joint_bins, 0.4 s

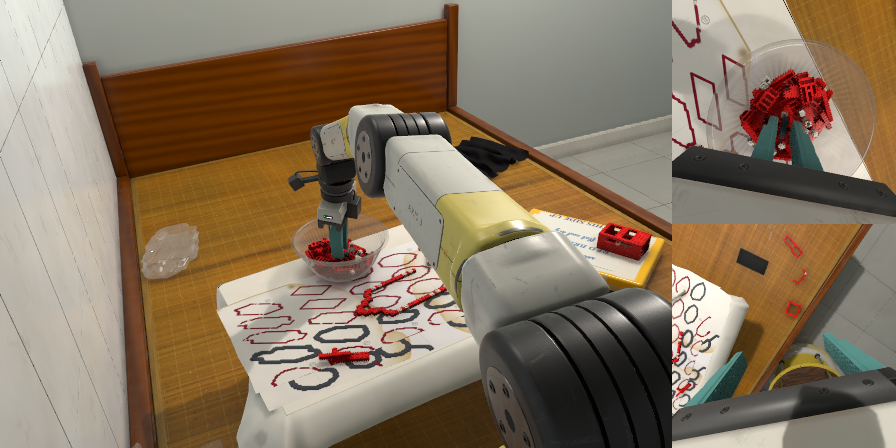R joints -20 38 0 75 -9 70 23, 655 23 616, 0 0 -100, 0 -100 0, 110. L joints 37 76 -15 32 9 55 54, 677 658 322, 14 12 -98, 98 11 16, 20. Camera -236 168 976, 76 41 -50, 43 -90 -9

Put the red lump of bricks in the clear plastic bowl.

128 128 128 128 128 128 128 255 126 117 127 145 128 125 130 46
